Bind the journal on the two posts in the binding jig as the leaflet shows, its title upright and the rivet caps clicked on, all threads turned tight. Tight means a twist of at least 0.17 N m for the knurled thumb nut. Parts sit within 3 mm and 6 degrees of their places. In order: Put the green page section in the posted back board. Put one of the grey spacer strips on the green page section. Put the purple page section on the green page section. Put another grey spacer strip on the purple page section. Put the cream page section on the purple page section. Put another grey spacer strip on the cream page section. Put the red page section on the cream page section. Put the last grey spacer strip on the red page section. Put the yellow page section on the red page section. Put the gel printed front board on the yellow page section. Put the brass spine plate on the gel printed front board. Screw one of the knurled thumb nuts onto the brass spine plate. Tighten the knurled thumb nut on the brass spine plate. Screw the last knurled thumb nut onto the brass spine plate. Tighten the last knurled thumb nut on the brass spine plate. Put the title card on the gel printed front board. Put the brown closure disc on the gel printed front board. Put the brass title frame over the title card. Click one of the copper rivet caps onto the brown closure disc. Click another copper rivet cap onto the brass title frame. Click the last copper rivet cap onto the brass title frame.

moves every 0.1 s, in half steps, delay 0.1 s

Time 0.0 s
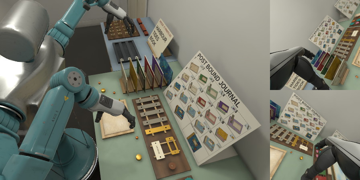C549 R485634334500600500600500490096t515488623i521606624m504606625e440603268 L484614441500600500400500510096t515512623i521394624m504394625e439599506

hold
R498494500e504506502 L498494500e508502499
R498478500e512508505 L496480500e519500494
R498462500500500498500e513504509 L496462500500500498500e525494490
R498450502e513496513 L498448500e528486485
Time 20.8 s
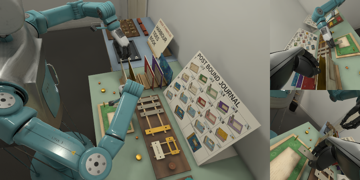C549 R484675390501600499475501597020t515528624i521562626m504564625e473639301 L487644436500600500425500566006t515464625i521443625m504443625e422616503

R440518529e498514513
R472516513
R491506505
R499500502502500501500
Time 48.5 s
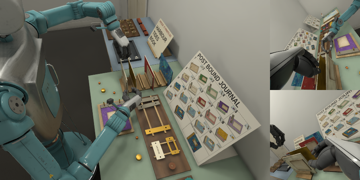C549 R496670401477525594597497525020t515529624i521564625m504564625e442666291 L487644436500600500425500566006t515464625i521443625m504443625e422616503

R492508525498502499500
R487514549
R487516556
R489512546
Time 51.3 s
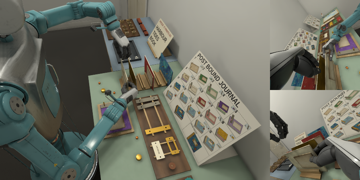C549 R493674416478526594597497524000t516540624i522554625m505554625e438674307 L487644436500600500425500566006t515464625i521443625m504443625e422616503

R505448480
R514446438499500502500
R527456393499500506500
R535464368498498513500
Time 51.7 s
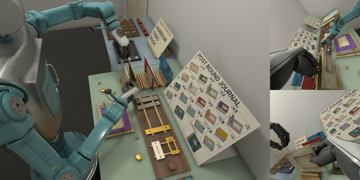C549 R496665404478526594597499524000t516540624i522554625m505554625e440669296 L487644436500600500425500566006t515464625i521443625m504443625e422616503

R535466368495498520500
R528472376491500533500
R515480390486502547500
R497496423483504558500
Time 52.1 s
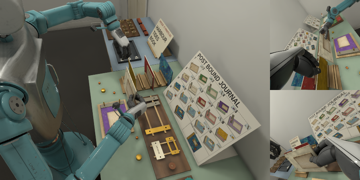C549 R501659377472527592595522523000t516540624i522554625m505554625e443652274 L487644436500600500425500566006t515464625i521443625m504443625e422616503

R481512456480504564500
R474522472477506567500
R472524475476506568500
R472522475476504568500
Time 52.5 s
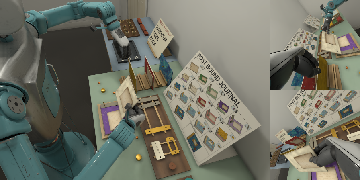C549 R496662369463525589574566512000t516540624i522554625m505554625e446644270 L487644436500600500425500566006t515464625i521443625m504443625e422616503

R472522475477504567500
R472522475477504567500
R472524475477506567500
R472524475477504567500
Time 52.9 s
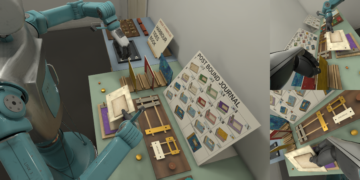C549 R490667364455520587533594495000t516540624i522554625m505554625e450642272 L487644436500600500425500566006t515464625i521443625m504443625e422616503

R473522478479504563500
R482514487485502540500
hold
hold
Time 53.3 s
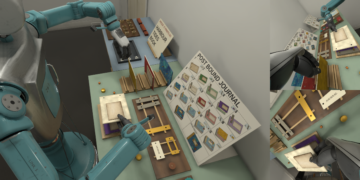C549 R486670361452516586504599484000t516540624i522554625m505554625e453642275 L487644436500600500425500566006t515464625i521443625m504443625e422616503

hold
R499510502497498496500
R498520504497496492500
R498520504497496492500
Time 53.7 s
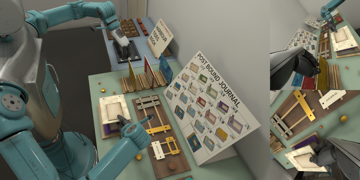C549 R486672361451518585507598483000t516540624i522554625m505554625e453642275 L487644436500600500425500566006t515464625i521443625m504443625e422616503

R499516502
hold
R500504500
Ri498476487
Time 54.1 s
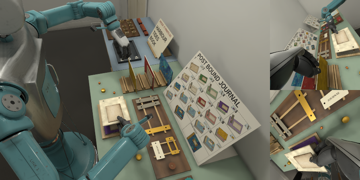C549 R486674361450520585509598483000t516540624i522554625m505554625e453643275 L487644436500600500425500566006t515464625i521443625m504443625e422616503

hold
hold
R500502500
R500504500
